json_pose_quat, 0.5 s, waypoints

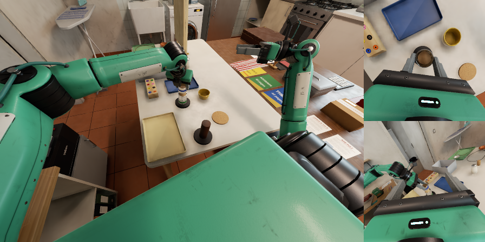R 481 -486 1102, 71 70 -7, 66 -70 -26, 110. L 580 -277 925, 30 -30 -91, -72 -69 -1, 47. Camera 120 -37 1319, 53 -27 -80, -46 -89 0
{"right": {"position": [0.481, -0.486, 1.102], "rotation": [0.338, -0.708, -0.184, -0.592], "gripper": 0.110}, "left": {"position": [0.580, -0.277, 0.925], "rotation": [0.082, 0.897, -0.385, 0.201], "gripper": 0.047}}

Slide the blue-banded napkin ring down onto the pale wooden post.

{"right": {"rotation": [0.337, -0.708, -0.184, -0.592]}, "left": {"position": [0.579, -0.277, 0.901], "gripper": 0.036}}
